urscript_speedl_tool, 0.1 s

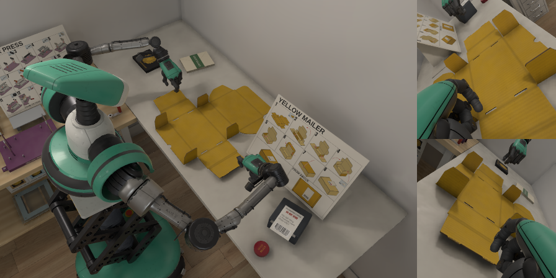R 137 1179 741, -12 98 17, -52 -21 83, 30, tips 16 16 107, 16 78 107, 6 43 74, -10 40 66, -21 39 60. L -181 1159 1199, 4 100 -5, -63 7 77, 30, tips 19 -17 108, 16 -81 109, 6 -43 76, -10 -40 66, -21 -39 59. Base. Camera 2061, -1 79 61, 100 1 0

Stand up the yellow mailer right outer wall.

speedl(in_tool([0.000, 0.000, 0.000, 0.00, 0.00, 0.00]), a=5) # right
rq_move(177) # right
set_thumb([0.000, 0.000, 0.000]) # right
set_index([0.000, 0.000, 0.000]) # right
set_middle([0.000, 0.000, 0.000]) # right
set_ring([0.000, 0.000, 0.000]) # right
set_little([0.000, 0.000, 0.000]) # right
speedl(in_tool([0.000, 0.000, 0.000, 0.00, 0.00, 0.00]), a=5) # left
rq_move(168) # left
set_thumb([0.142, -0.214, -0.097]) # left
set_index([0.039, -0.208, -0.060]) # left
set_middle([-0.012, -0.409, 0.164]) # left
set_ring([-0.030, -0.258, 0.250]) # left
set_little([-0.040, -0.105, 0.196]) # left
set_base([0.000, 0.000, 0.00])
